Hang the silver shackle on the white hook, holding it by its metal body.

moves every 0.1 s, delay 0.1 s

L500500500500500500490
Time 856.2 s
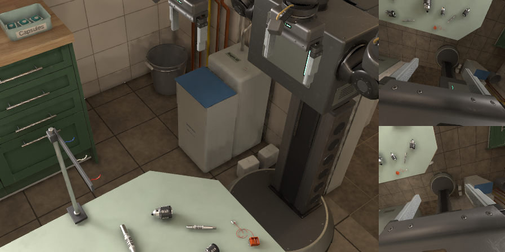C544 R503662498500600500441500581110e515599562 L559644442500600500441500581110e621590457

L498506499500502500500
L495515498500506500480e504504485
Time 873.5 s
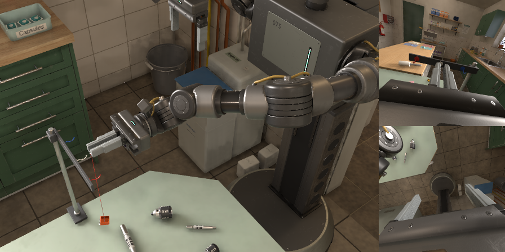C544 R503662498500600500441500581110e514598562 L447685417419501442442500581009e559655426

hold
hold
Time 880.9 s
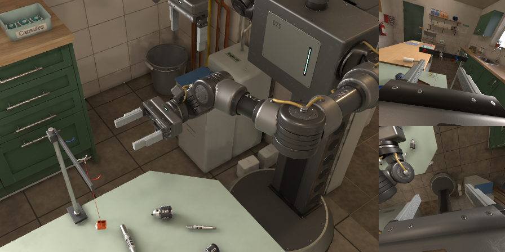C544 R503662498500600500441500581110e514598562 L466686429418501443443500582080e565666416

hold
hold
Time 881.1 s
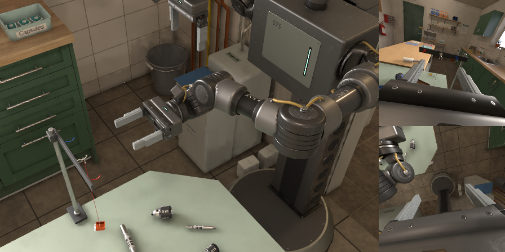C544 R503662498500600500441500581110e514598562 L466686429418501443443500582080e565666416

hold
hold
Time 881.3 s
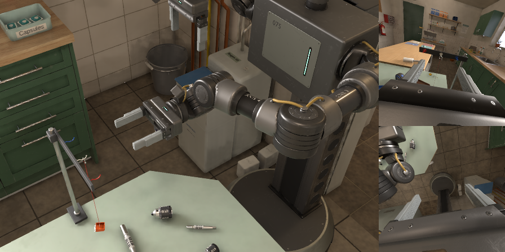C544 R503662498500600500441500581110e514598562 L466686429418501443443500582080e565666416

hold
hold
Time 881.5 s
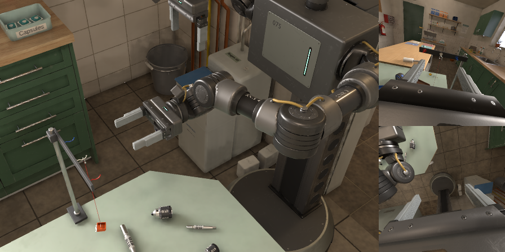C544 R503662498500600500441500581110e514598562 L466686429418501443443500582080e565666416

hold
hold
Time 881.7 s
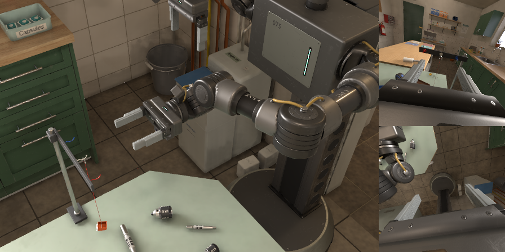C544 R503662498500600500441500581110e514598562 L466686429418501443443500582080e565666416

hold
hold
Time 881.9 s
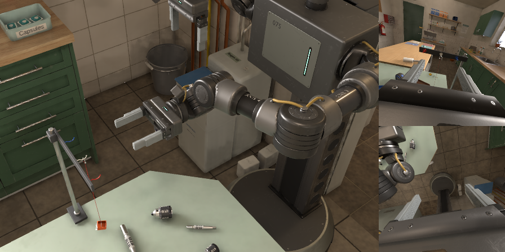C544 R503662498500600500441500581110e514598562 L466686429418501443443500582080e565666416

hold
hold
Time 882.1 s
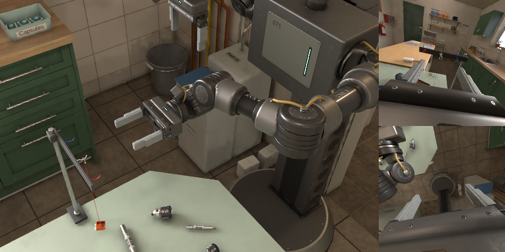C544 R503662498500600500441500581110e514598562 L466686429418501443443500582080e565666416

hold
hold
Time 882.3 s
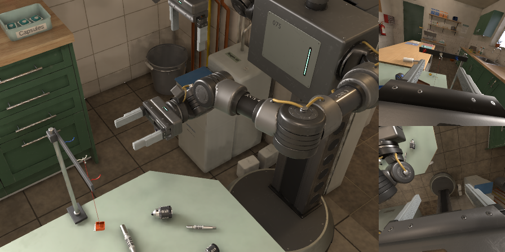C544 R503662498500600500441500581110e514598562 L466686429418501443443500582080e565666416

done
